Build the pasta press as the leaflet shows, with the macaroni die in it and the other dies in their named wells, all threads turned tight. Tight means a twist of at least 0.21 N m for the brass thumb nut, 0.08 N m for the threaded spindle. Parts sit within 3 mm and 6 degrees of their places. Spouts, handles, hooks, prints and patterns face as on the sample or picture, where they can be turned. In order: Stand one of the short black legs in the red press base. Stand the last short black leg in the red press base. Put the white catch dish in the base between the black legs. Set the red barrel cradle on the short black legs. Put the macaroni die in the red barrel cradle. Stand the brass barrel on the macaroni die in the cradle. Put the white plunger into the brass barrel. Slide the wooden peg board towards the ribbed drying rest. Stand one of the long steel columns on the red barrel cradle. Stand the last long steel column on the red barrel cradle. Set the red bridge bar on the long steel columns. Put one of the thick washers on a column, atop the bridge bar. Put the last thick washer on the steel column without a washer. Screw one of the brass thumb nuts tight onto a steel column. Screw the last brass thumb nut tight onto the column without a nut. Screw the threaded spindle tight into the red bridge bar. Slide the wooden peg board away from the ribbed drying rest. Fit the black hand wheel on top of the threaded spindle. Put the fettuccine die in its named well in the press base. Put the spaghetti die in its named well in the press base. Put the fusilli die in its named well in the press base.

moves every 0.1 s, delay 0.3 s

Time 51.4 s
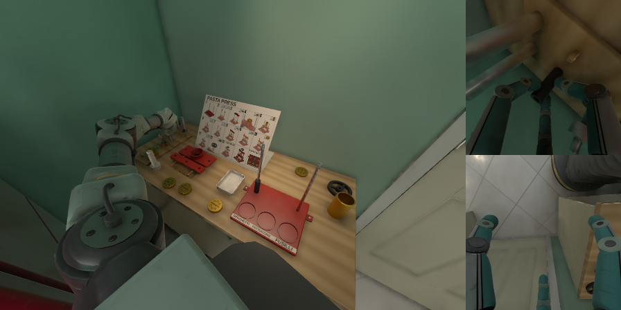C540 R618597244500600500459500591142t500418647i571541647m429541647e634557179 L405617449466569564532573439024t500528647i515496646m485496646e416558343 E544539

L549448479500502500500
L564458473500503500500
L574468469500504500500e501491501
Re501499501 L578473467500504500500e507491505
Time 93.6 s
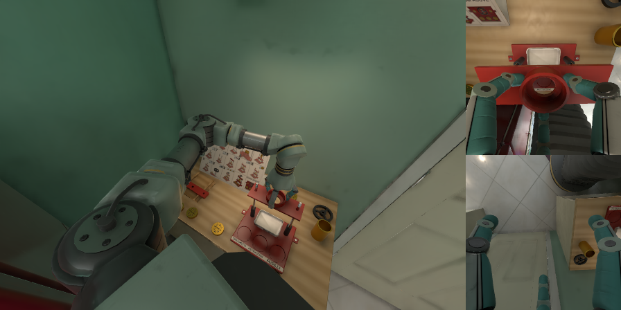C540 R618598244500600500459500591142t500418647i571541647m429541647e633557178 L543627338500600500600500496066t500542646i535480646m464480646e474562356 E544539

L499551499
L499541499
L499529499
L499516500
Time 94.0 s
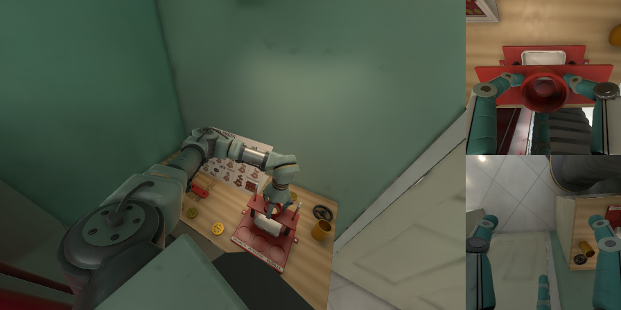C540 R618598244500600500459500591142t500418647i571541647m429541647e633557178 L543645338500600500600500496066t500542646i535480646m464480646e475572354 E544539

L499506500500500500500
hold
hold
hold
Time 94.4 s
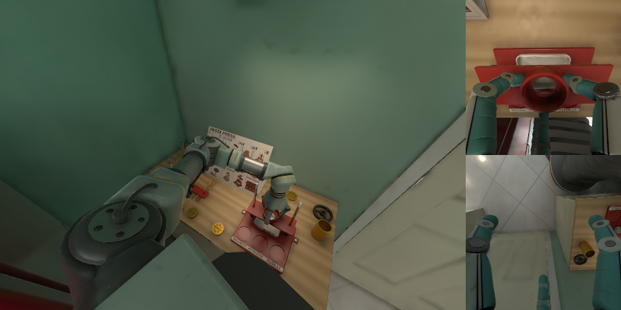C540 R618598244500600500459500591142t500418647i571541647m429541647e633557178 L543655338500600500600500496066t500542646i535480646m464480646e475579352 E544539

L499499499t500478494i476517491m525517491
Lt500492499i492506498m509506498
Lt500501500i501500500m499500500
Lt500502500i502499500m498499500
Lt500503500i502499500m497499500
Lt500503500i503498500m497498500
Lt500509500i508495500m493495500
Lt500506500
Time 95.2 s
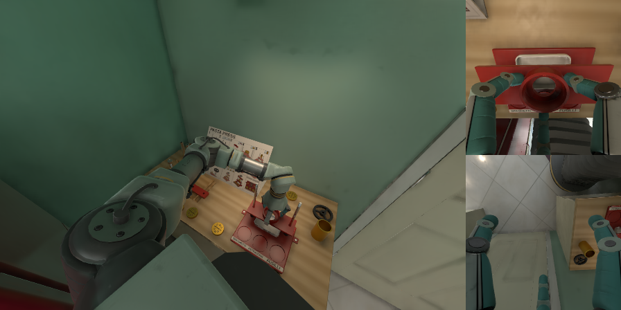C540 R618598244500600500459500591142t500418647i571541647m429541647e633557178 L543655338500600500600500496072t500545646i537479646m462479646e476579352 E544539

Lm496497500
hold
L498496499
L498484499
